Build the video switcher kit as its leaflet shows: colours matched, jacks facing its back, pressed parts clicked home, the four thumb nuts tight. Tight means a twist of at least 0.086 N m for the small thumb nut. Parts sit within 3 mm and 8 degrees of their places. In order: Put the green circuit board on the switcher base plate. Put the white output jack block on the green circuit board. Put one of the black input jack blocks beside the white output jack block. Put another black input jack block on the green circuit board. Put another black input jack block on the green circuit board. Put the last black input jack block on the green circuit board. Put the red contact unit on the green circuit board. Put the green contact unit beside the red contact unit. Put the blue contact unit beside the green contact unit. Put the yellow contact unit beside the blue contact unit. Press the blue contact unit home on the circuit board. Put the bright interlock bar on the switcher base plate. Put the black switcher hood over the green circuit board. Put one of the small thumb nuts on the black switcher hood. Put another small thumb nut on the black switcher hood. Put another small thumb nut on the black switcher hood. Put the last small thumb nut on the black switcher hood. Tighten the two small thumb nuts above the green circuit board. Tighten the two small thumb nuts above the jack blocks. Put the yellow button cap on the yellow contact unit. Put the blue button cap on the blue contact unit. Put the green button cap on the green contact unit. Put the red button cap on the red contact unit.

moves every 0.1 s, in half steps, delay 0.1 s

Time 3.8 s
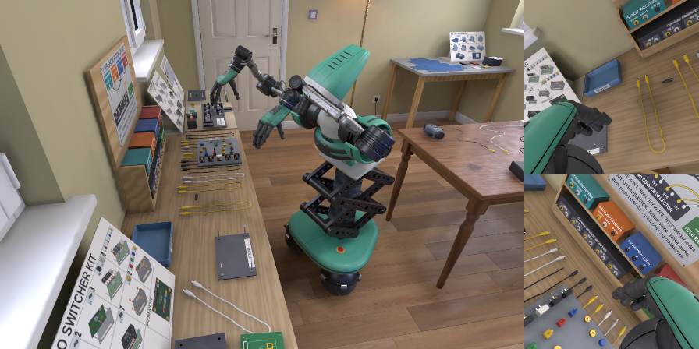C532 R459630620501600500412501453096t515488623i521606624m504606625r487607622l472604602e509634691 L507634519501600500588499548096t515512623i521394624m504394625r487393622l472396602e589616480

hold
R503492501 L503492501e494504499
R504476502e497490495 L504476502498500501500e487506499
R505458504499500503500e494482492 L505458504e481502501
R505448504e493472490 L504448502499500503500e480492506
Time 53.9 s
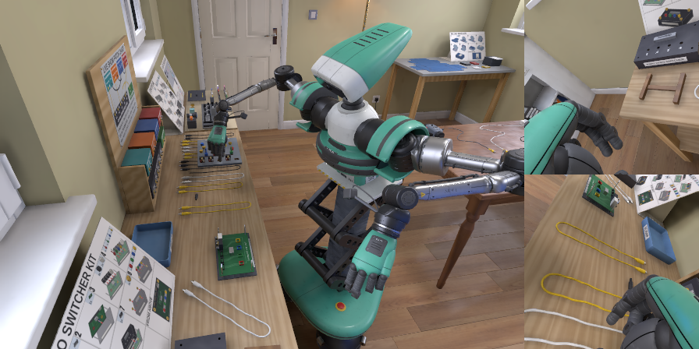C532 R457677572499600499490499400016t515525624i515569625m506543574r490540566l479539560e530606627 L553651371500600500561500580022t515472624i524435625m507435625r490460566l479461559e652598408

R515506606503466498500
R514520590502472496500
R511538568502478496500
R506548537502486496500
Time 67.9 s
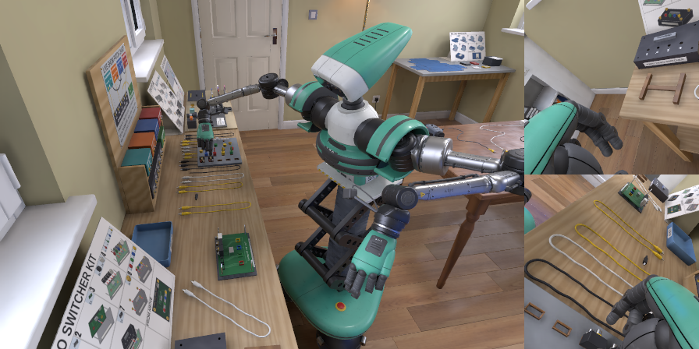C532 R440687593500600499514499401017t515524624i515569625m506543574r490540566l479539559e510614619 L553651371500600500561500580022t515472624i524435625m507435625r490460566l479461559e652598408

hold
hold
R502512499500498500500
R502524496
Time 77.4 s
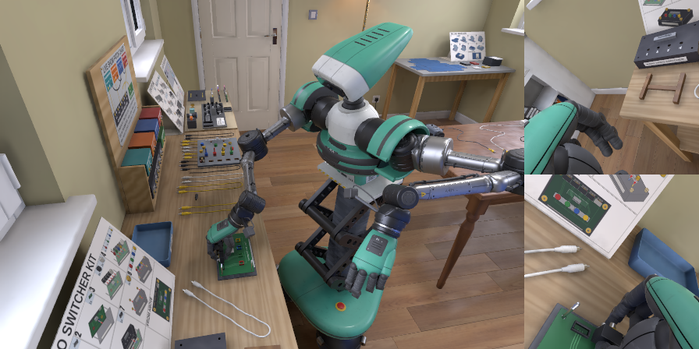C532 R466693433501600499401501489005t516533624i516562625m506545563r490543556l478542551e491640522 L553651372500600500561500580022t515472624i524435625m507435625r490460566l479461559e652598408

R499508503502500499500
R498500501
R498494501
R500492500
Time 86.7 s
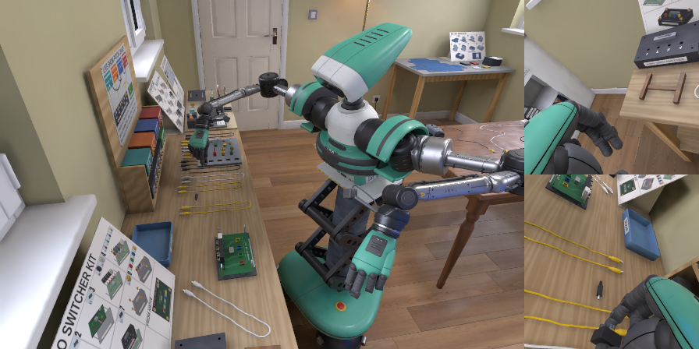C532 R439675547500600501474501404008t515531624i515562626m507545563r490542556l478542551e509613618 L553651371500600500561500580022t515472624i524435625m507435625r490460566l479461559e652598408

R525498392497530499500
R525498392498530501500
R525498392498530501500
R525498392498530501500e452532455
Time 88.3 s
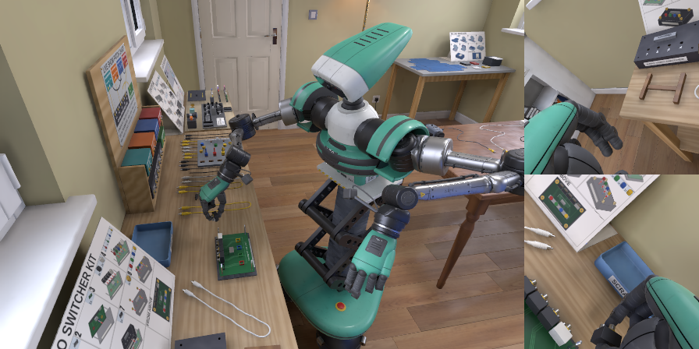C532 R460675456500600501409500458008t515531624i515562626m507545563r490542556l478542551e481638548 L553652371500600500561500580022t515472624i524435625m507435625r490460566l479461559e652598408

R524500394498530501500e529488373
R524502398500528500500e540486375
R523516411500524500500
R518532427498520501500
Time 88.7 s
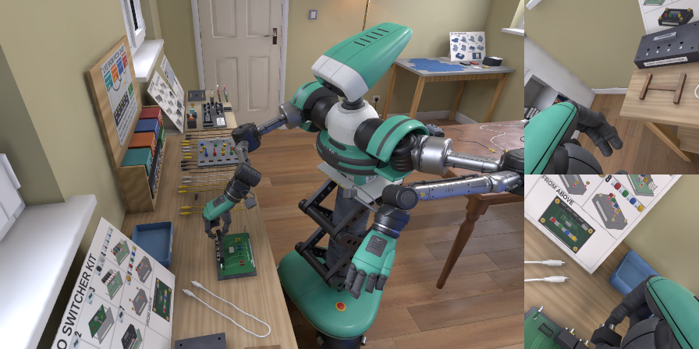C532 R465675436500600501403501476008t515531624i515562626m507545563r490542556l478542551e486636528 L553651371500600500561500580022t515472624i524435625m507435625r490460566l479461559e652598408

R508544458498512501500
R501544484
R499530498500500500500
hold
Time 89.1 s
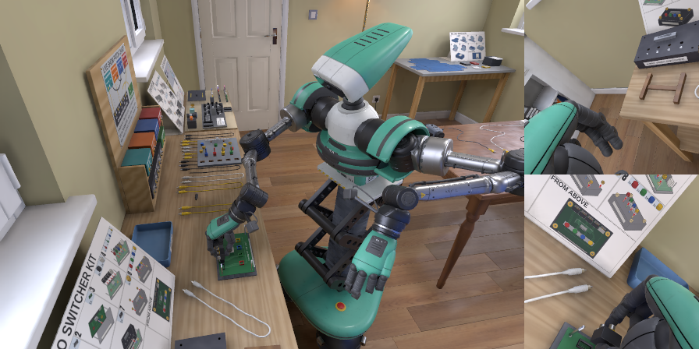C532 R467684426500600501401500486008t515531624i515562626m507545563r490542556l478542551e494638515 L553652371500600500561500580022t515472624i524435625m507435625r490460566l479461559e652598408

hold
hold
R499512503498500501500
R499524503499500503500
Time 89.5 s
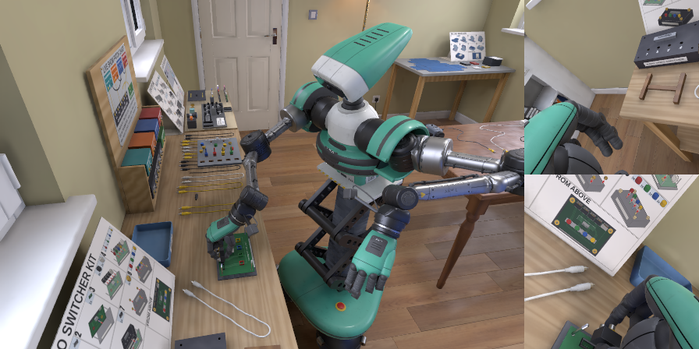C532 R467685426499600500401499486008t515531624i515562626m507545563r490542556l478542551e494638516 L553651371500600500561500580022t515472624i524435625m507435625r490460566l479461559e652598408

R501530502
R502526499
R500518500
R498510501
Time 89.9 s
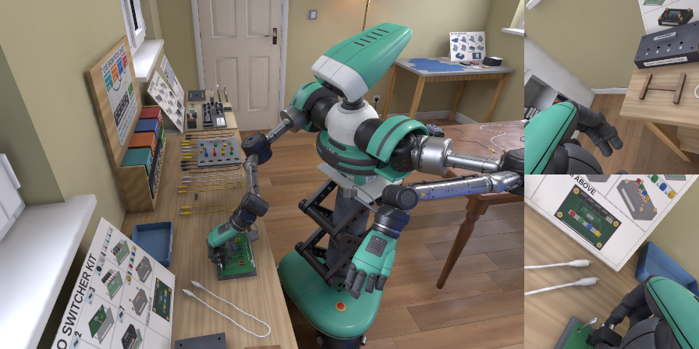C532 R467691426499600500401499486008t515531624i515562626m507545563r490542556l478542551e495641516 L553652371500600500561500580022t515472624i524435625m507435625r490460566l479461559e652598408

R498506504
R499506503
R500508500
R500510500
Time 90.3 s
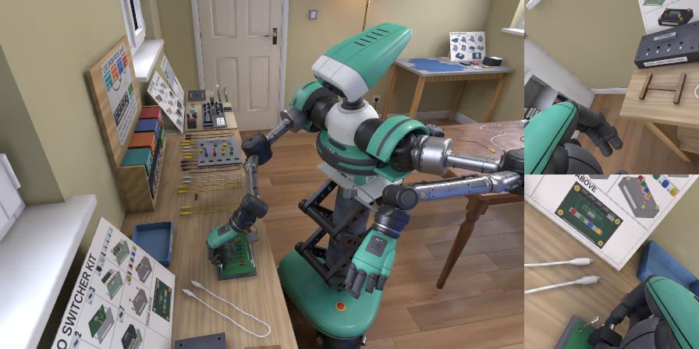C532 R467692426498600500401498485007t515531624i515562626m507545563r490542556l478542551e495641516 L553651371500600500561500580022t515472624i524435625m507435625r490460566l479461559e652598408

R501510502
hold
hold
hold
R499512503t502517494i503482493r500501500
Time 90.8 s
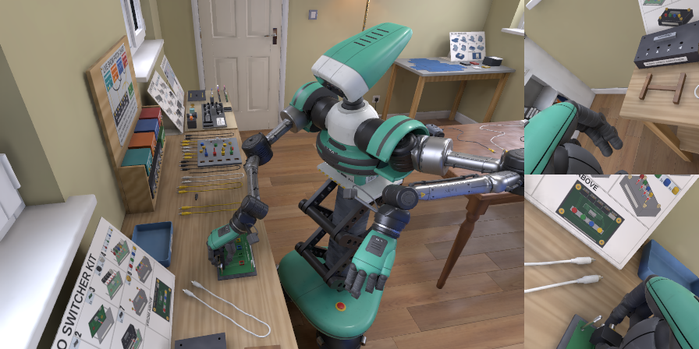C532 R467692426498600500401498485007t515531624i515562626m507545563r490542556l478542551e496641516 L553651371500600500561500580022t515472624i524435625m507435625r490460566l479461559e652598408

R499518503t503527489i505473488m500499501l501499501
R499520503t504531487i506469485
R500522500
R500524500m500500499
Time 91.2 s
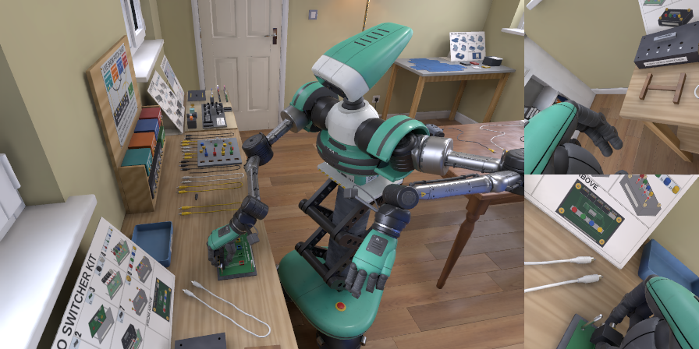C532 R467693426498600500401498485006t516532624i516561625m507545563r490543556l478542551e496642516 L553651372500600500561500580022t515472624i524435625m507435625r490460566l479461559e652598408

Rt503530487l500500499
R498518501
R498510501e496496501
R498504501
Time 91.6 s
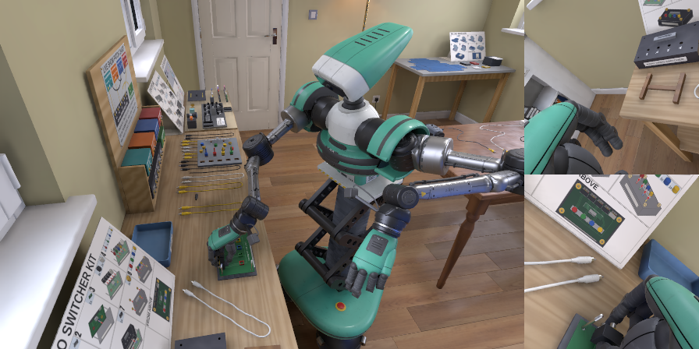C532 R467693426498600500401498486005t515532624i516561625m507545562r490543556l478541551e496641516 L553651372500600500561500580022t515472624i524435625m507435625r490460566l479461559e652598408

R498498501
R498496501
R500494500
hold
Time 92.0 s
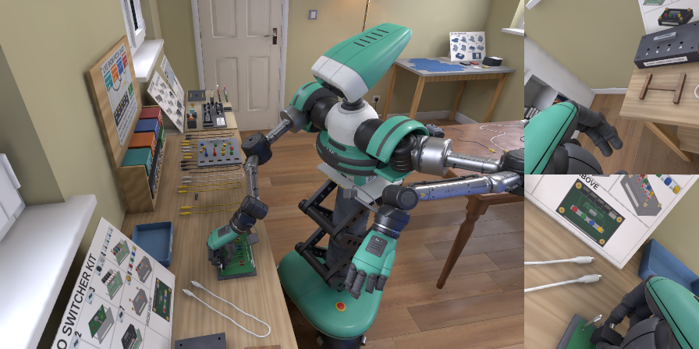C532 R467693426499600500401499486006t515532624i516561625m507545562r490543556l478541551e495641516 L553652371500600500561500580022t515472624i524435625m507435625r490460566l479461559e652598408

hold
hold
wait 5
Rt501516495i502484494
R500502500t501500500i500499500
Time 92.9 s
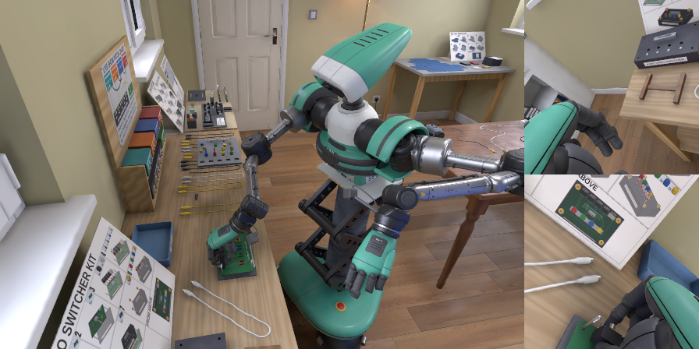C532 R467692426498600500401499486006t515532624i516561625m507545562r490543556l478541551e495641516 L553651371500600500561500580022t515472624i524435625m507435625r490460566l479461559e652598408

Rt500499500i500501500
R501496502t500499500i500501500
R501474502t500499500i500502500
R501448504t500498500i500502500
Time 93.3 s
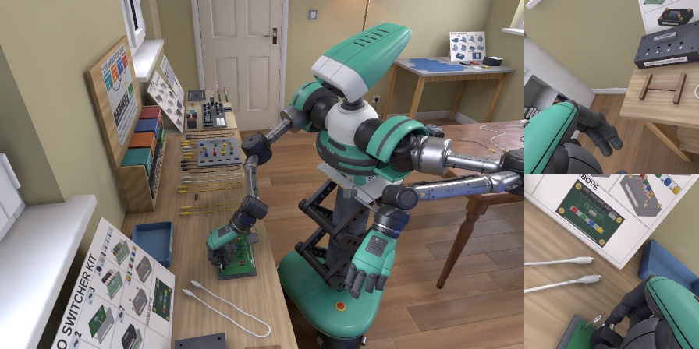C532 R467692426499600500401499486010t515529624i515564626m507545562r490543556l478541551e495640516 L553652371500600500561500580022t515472624i524435625m507435625r490460566l479461559e652598408

R498430518500496500500t500495500i500505500m500499504r500498503l500500502
R494428541500490500500r500497504l500499503
R490452573499482498500t500497500m500500506r500498507l501498506e450494583
R485480598499476498500m499500506l500499503e449504616
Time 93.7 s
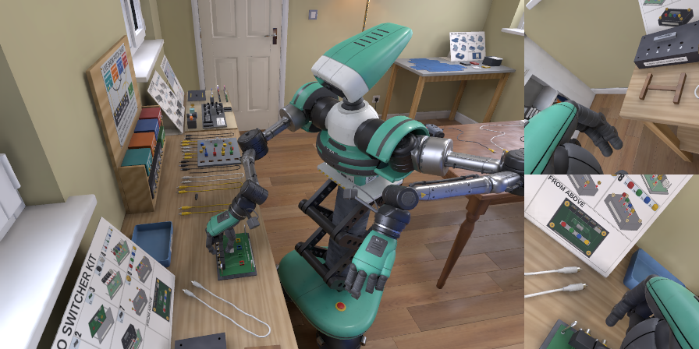C532 R466678432498600500402498481016t515525624i515569626m507544566r490541559l478541553e487637526 L553652371500600500561500580022t515472624i524435625m507435625r490460566l479461559e652598408

R484498613499472496500m499500506r500500504e457510632
R485500615499472496500m500500505l500500502e470508635
R486502614501472497500m500500502r500500502e482502636
R485502612501472497500m500500502r500500502e494494635
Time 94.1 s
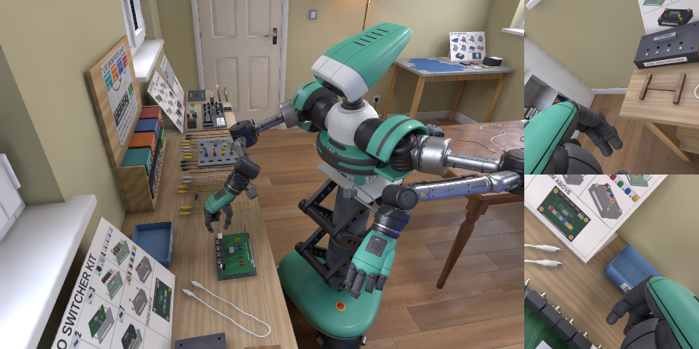C532 R463677452500600498407499464017t515524624i515569626m506543572r490540564l478540556e481639547 L553652371500600500561500580022t515472624i524435625m507435625r490460566l479461559e652598408

R485502612501472497500l501500502e507486636
R484502613499472496500e518480636
R484502613499472496500e528470632
R485504612499472496500
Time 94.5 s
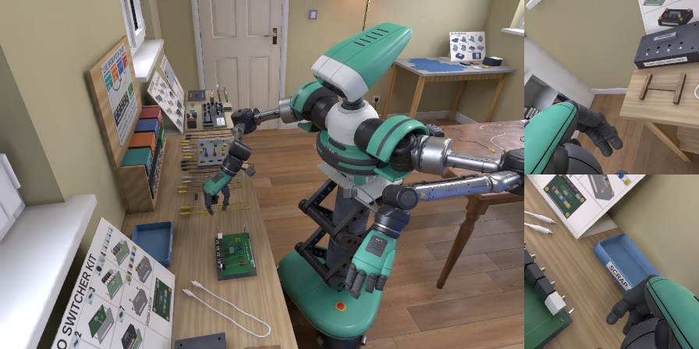C532 R460677478502600498417500444017t515524624i515569626m506543574r490540566l479540559e484635582 L553651371500600500561500580022t515472624i524435625m507435625r490460566l479461559e652598408

R485502612501472497500
R484500613501472497500
R484502613499472496500
R484500611498472497500
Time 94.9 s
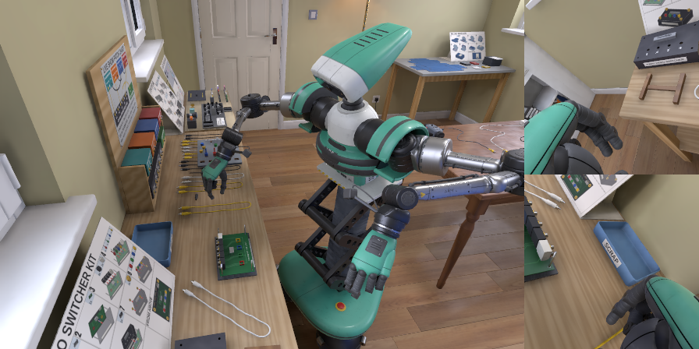C532 R457677502504600498430502428017t515524624i515569626m506543574r490540566l479540559e495625605 L553651371500600500561500580022t515472624i524435625m507435625r490460566l479461559e652598408

R484502611498472497500
R482502612499472498500
R481502613501472497500
R482500612499472496500
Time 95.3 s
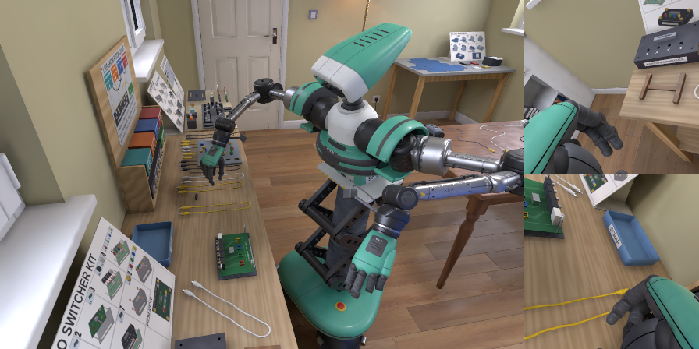C532 R454677525506600498447501415017t515524624i515569626m506543574r490540566l479540559e509613618 L553651371500600500561500580022t515472624i524435625m507435625r490460566l479461559e652598408

R482500612499472496500
R482502612499472498500
R482504612499472498500
R484502611499472496500
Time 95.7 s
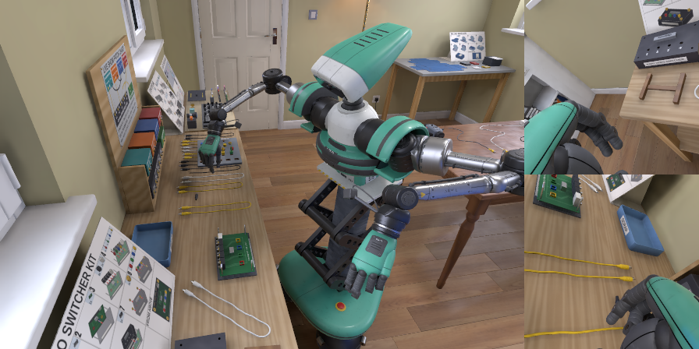C532 R450678549508600498465501406017t515524624i515569626m506543574r490540566l479540559e517607622 L553651371500600500561500580022t515472624i524435625m507435625r490460566l479461559e652598408

R484502611499472496500
R484500611501472497500
R484500611501470497500
R484502611501470497500
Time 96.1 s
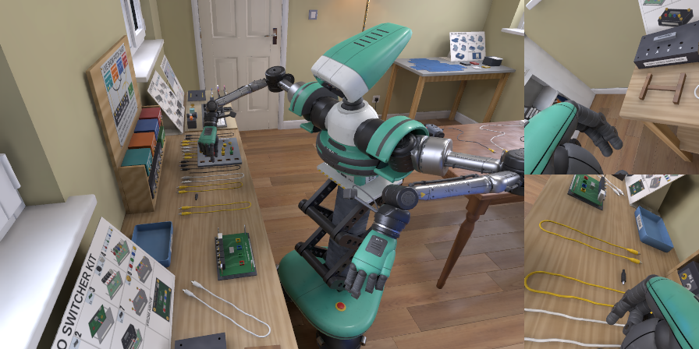C532 R447678570510599499481501402017t515524624i515569626m506543574r490540566l479540559e518606623 L553651371500600500561500580022t515472624i524435625m507435625r490460566l479461559e652598408

R484504611501472497500
R486504610501472497500
R486506607501472497500
R487512597502472496500
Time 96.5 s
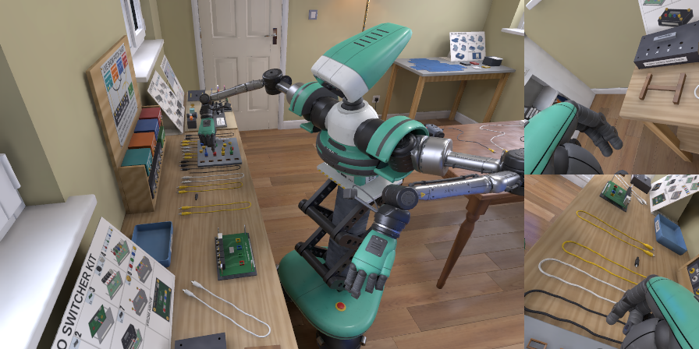C532 R444678596511599500505499400017t515524624i515569626m506543574r490540566l479540559e512611620 L553651371500600500561500580022t515472624i524435625m507435625r490460566l479461559e652598408

R491528565502482496500
R496538529
R498528508
R499510503503498501500
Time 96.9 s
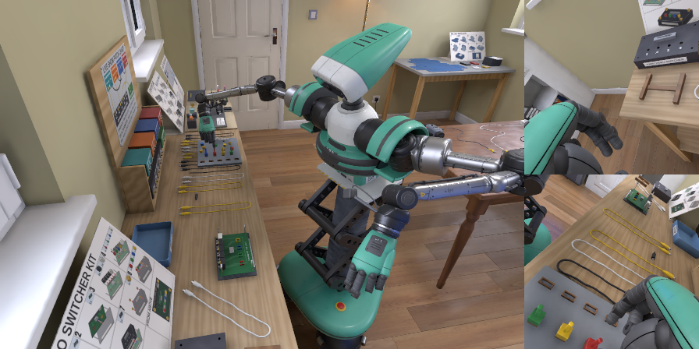C532 R442683608513599501515499401017t515524624i515569626m506543574r490540566l479540559e507616617 L553651371500600500561500580022t515472624i524435625m507435625r490460566l479461559e652598408

hold
hold
R501516497
R499532496
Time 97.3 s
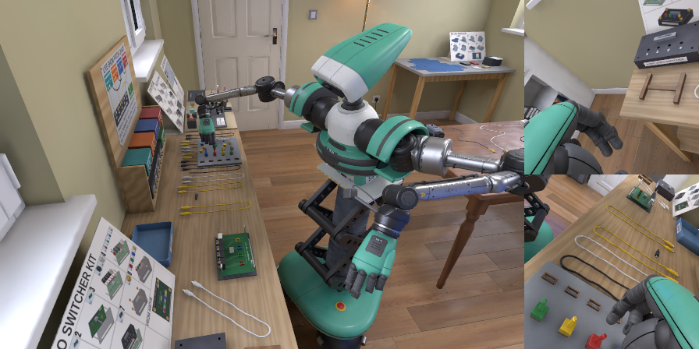C532 R442684608512599502515500401017t515524624i515569626m506543574r490540566l479540559e507616617 L553651371500600500561500580022t515472624i524435625m507435625r490460566l479461559e652598408

R501536497
R500530500
R500526500
R502520499
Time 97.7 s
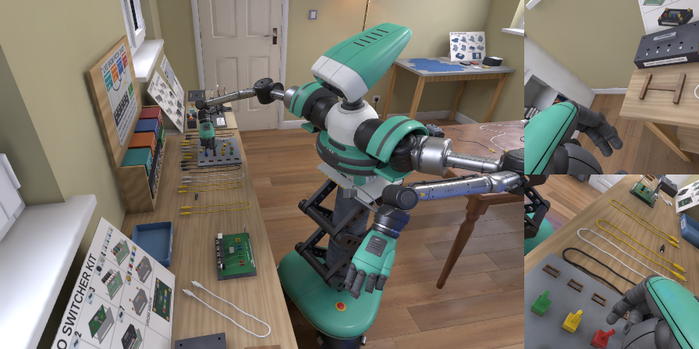C532 R442691607513599502516500401017t515524624i515569626m506543574r490540566l479540559e505619615 L553651371500600500561500580022t515472624i524435625m507435625r490460566l479461559e652598408

R500510500
hold
R500500500
hold
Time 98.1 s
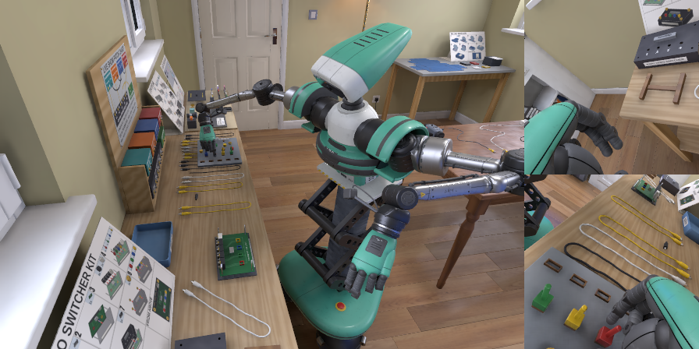C532 R442693607513599502516500401017t515524624i515569626m506543574r490540566l479540559e505619615 L553651371500600500561500580022t515472624i524435625m507435625r490460566l479461559e652598408

Rt500503500i500496500
Rt500505500i500493500
Rt500505500
Rt500505500i500493500
Rt500504500i501493500
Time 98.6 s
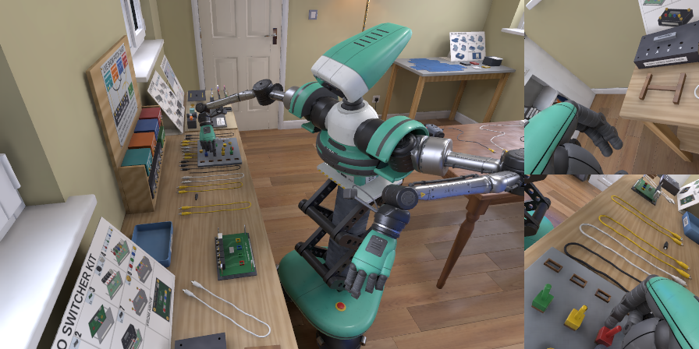C532 R442693607513599502516500401009t515529624i515563626m506543574r490540566l479540559e505619615 L553651371500600500561500580022t515472624i524435625m507435625r490460566l479461559e652598408

Rt500504500i501493500
Rt499504500i500497499
Rt500503499i501494498
Rt501509497i502489496m500500498r500500498l500500499
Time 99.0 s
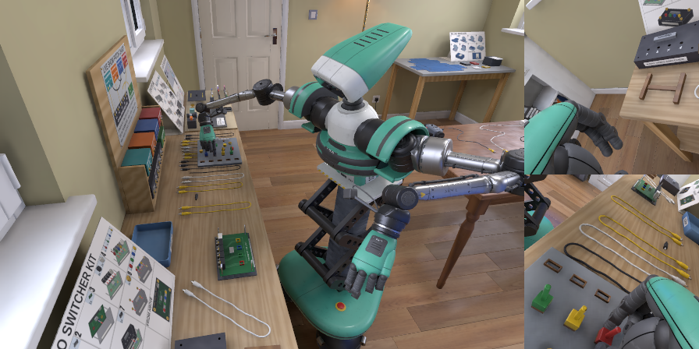C532 R442693607513599502516500401005t515531625i516559626m506543574r490540566l479540559e505619615 L553651371500600500561500580022t515472624i524435625m507435625r490460566l479461559e652598408

Rt502514495i503484494m500500497r500500497l500500497
R500498500m500500497
R500486500t501514496i502484494m500500497r500500497
R500472500m500500497r500500497l501501498
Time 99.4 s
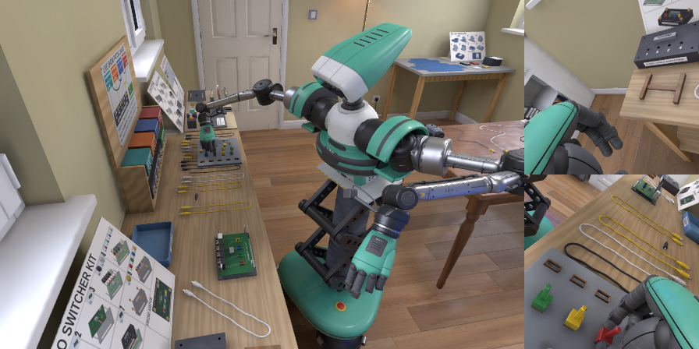C532 R442693607513599502516500401003t515532624i517558626m506544571r490540563l479540556e505619615 L553651371500600500561500580022t515472624i524435625m507435625r490460566l479461559e652598408

R501464502m500500497l501501498
R500464500m500500497r500500497l501501498
R500476500m500500497l500500498
Rm500500497r500501497l500500498
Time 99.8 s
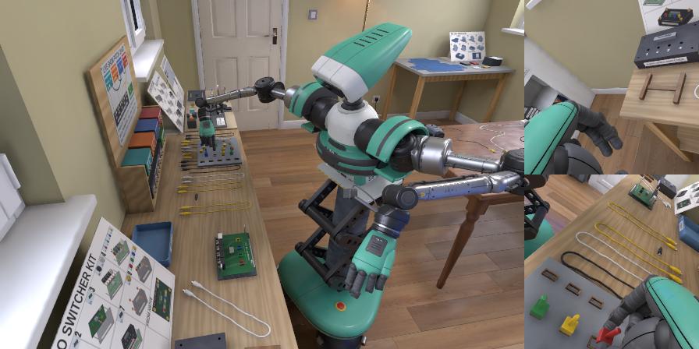C532 R442686607512599502516500401004t515532624i516558626m506544567r490540560l479541554e507616617 L553651371500600500561500580022t515472624i524435625m507435625r490460566l479461559e652598408

hold
Rm500500497r500501498l500501498
R500496500
R501474497
R502450489502502499500t502515495m500501499r499501499
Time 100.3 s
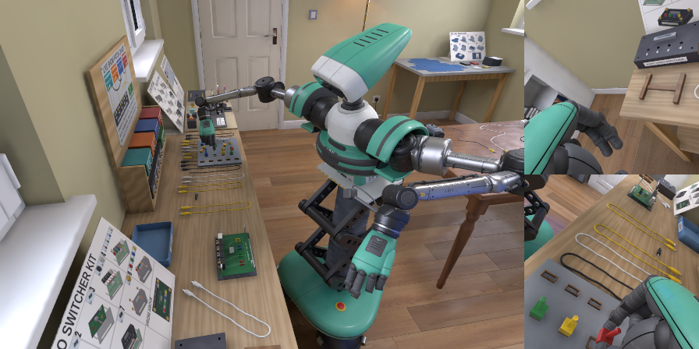C532 R442685607513599502515500401004t515532624i516558626m506544564r490541557l478541551e507616617 L553651371500600500561500580022t515472624i524435625m507435625r490460566l479461559e652598408

R505448458502510499500
R507460422500520500500
R510478398500526500500e535478522
R510492388500528500500
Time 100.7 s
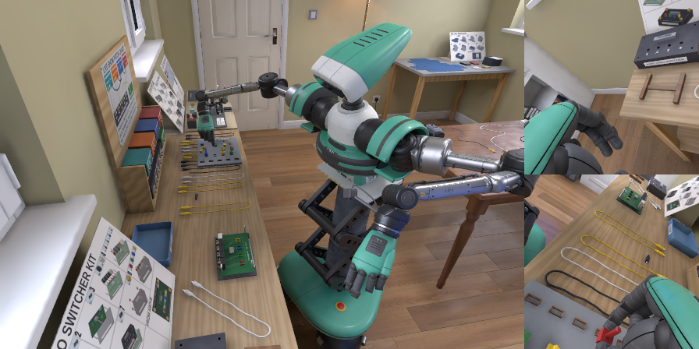C532 R443676596513599502506501400004t515532624i516558626m506545563r490542556l478542551e513610621 L553651371500600500561500580022t515472624i524435625m507435625r490460566l479461559e652598408

R510498384498530501500
R511502386497530499500
R511500386497530499500
R511500386500530500500
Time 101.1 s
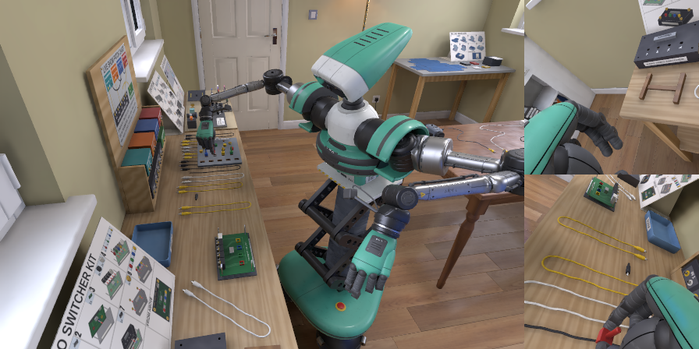C532 R445675575513599500488501401004t515532624i516558626m506545563r490542556l478542551e516609622 L553652371500600500561500580022t515472624i524435625m507435625r490460566l479461559e652598408

R511500386498530501500
R512498384498528501500
R514500383498528501500
R517500384498530501500
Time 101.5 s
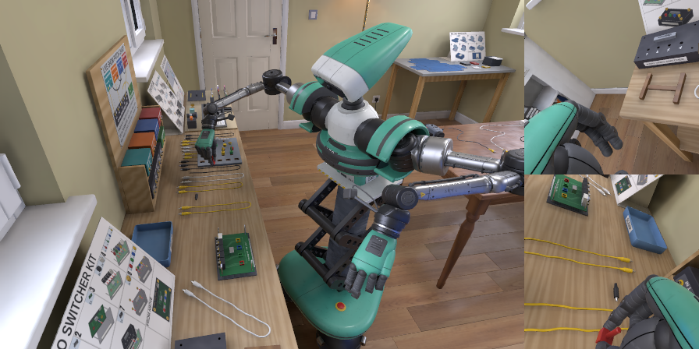C532 R447675551513599497467502406004t515532624i516558626m506545563r490542556l478542551e514610621 L553651371500600500561500580022t515472624i524435625m507435625r490460566l479461559e652598408

R518498385498530501500
R522498388500530500500
R524500386500530500500
R526500387500530500500
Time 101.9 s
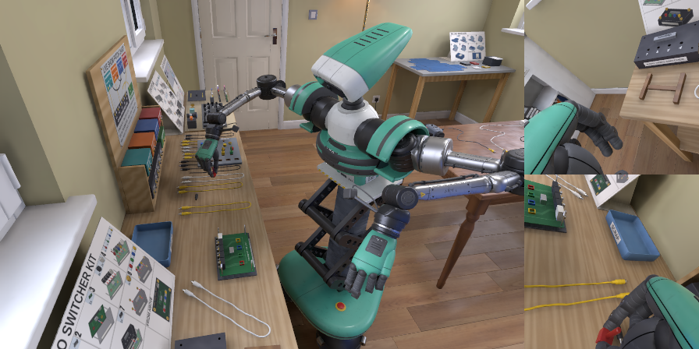C532 R452676524512599495445503416004t515532624i516558626m506545563r490542556l478542551e504617614 L553651371500600500561500580022t515472624i524435625m507435625r490460566l479461559e652598408

R528498389500530500500
R529498390500530500500e441542432
R530500389500530500500e440540420
R533498390500528500500
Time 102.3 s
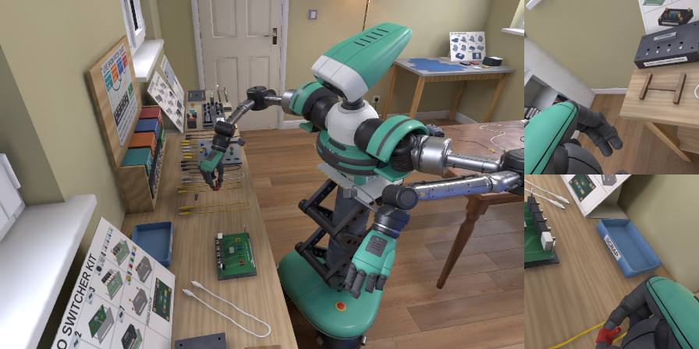C532 R457676500511599493429503430004t515532624i516558626m506545563r490542556l478542551e491626600 L553652371500600500561500580022t515472624i524435625m507435625r490460566l479461559e652598408

R534498391500528500500
R537500392500530500500
R540500392500530500500
R540500392500530500500
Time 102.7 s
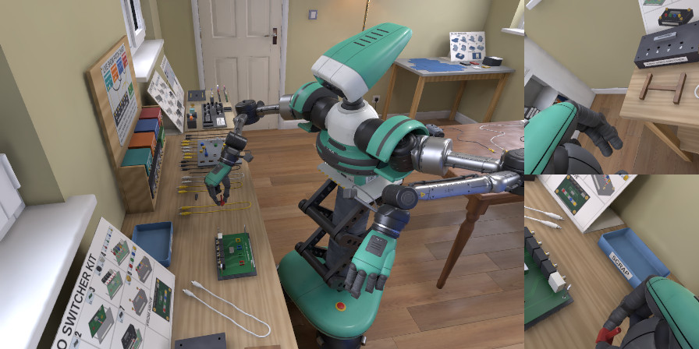C532 R464676480510599491417504444004t515532624i516558626m506545563r490542556l478542551e484633583 L553651371500600500561500580022t515472624i524435625m507435625r490460566l479461559e652598408

R540500392501528502500e484518368
R541500394501528502500e494510365
R541498394500530500500e509508365
R543500393500530500500e522506366
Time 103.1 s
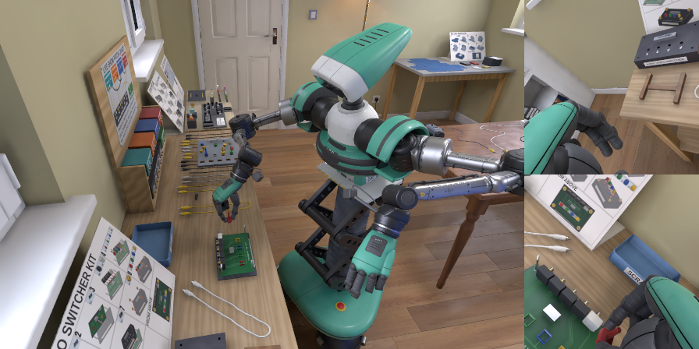C532 R473676454508599490406504465004t515532624i516558626m506545563r490542556l478542551e481639548 L553652371500600500561500580022t515472624i524435625m507435625r490460566l479461559e652598408

R542504396500528500500e532500371
R539512405500526500500
R527532430500518500500
R516552460500510500500t503514496i502485495r500501499
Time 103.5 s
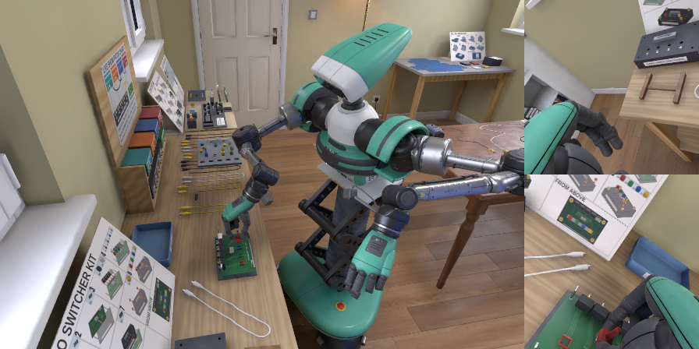C532 R480677435506599489402504483004t515532624i516558626m506545563r490542556l478542551e487639528 L553652371500600500561500580022t515472624i524435625m507435625r490460566l479461559e652598408

R507558485
R501550497
R498530501
R499510503
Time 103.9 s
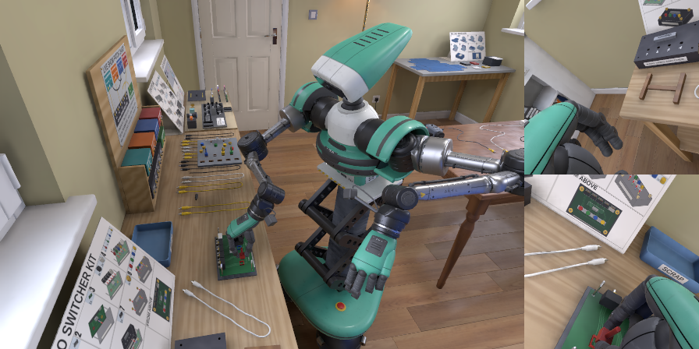C532 R483688429506599489401505488004t516532624i516558626m506545563r490543556l478542551e492643523 L553651371500600500561500580022t515472624i524435625m507435625r490460566l479461559e652598408

hold
hold
R502502499498496504500
R502504499496490505500
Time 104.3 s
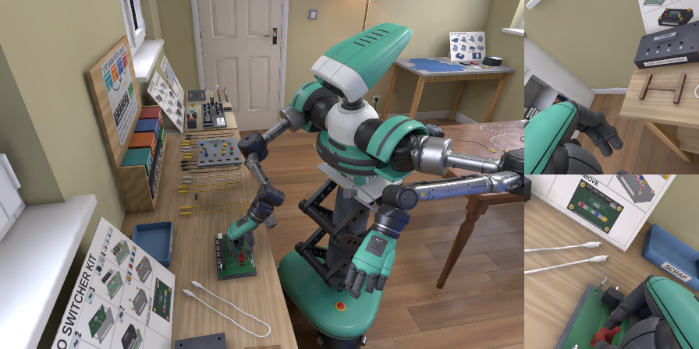C532 R482689430506599489401504487004t516532624i516558626m506545563r490543556l478542551e492644523 L553651371500600500561500580022t515472624i524435625m507435625r490460566l479461559e652598408

R503506501498490504500
R501506502498492504500
R501506502
R497506502t501515495
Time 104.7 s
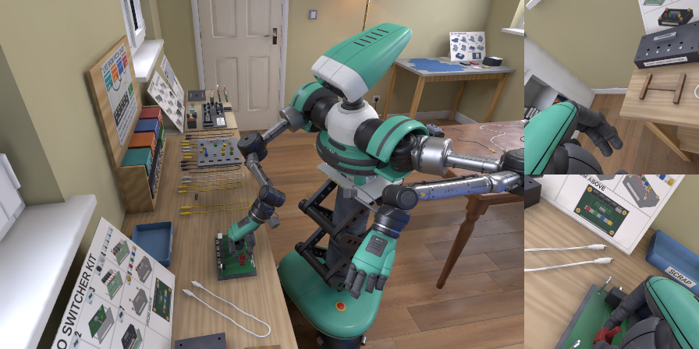C532 R483690430503599487402500481004t516532624i516558626m506545563r490543556l478542551e491645525 L553651371500600500561500580022t515472624i524435625m507435625r490460566l479461559e652598408

R497506502
R497506502e497494502
R500506500
R500506500
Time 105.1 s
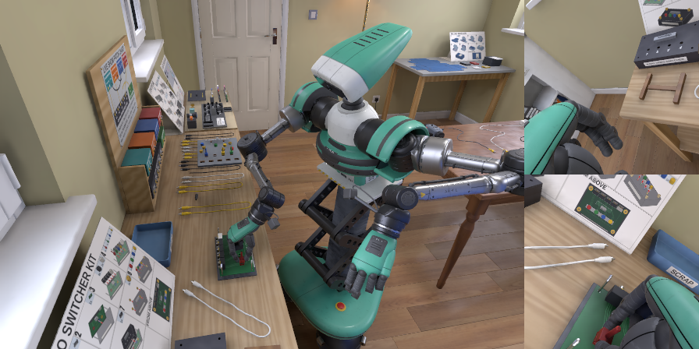C532 R482692430503599487402500481004t516532624i516558626m506545563r490543556l478542551e490644526 L553651371500600500561500580022t515472624i524435625m507435625r490460566l479461559e652598408

R503506501
hold
hold
R500508500t501521493i504478491
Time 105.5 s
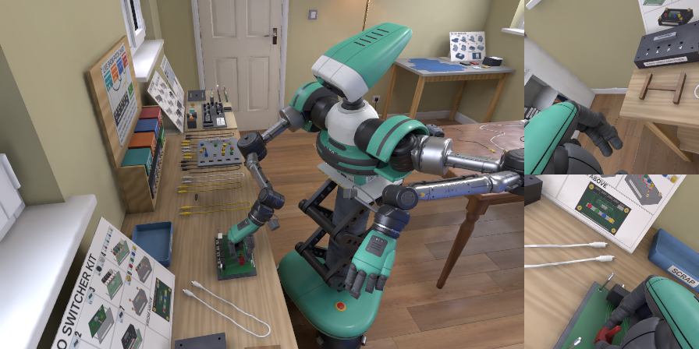C532 R482693430503599487402500481004t516533624i516558626m506545563r490543556l478542551e491644526 L553652371500600500561500580022t515472624i524435625m507435625r490460566l479461559e652598408

R500516500t502524490i505475488
R500518500t502525490i505474488
R500522500
R500522500
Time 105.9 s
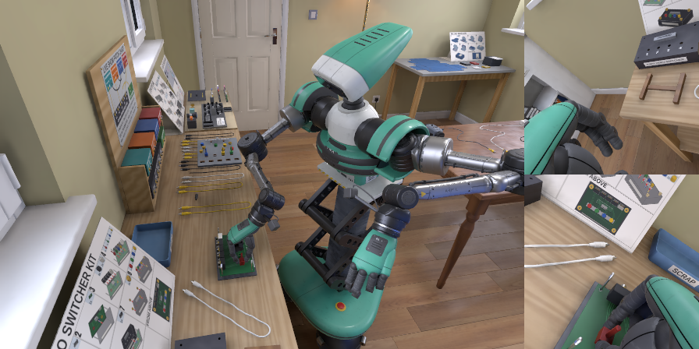C532 R482693430502599486402500481003t516533624i516557626m506545563r490543556l478542551e491645526 L553651372500600500561500580022t515472624i524435625m507435625r490460566l479461559e652598408

hold
R501516502
R501508502
R500502500
